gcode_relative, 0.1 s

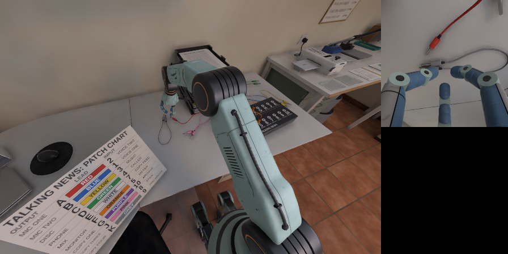R 620 115 839, 9 14 -99, -67 74 5, 23, tips 0 -19 146, 17 9 147, -16 10 146. Base. Camera 54 184 1394, 58 -21 -79, -34 -94 0

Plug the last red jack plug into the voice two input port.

G91 G1 X5.9 Y-5.9 Z-9.6 A0.5 B-1.1 C-2.5 S22.7
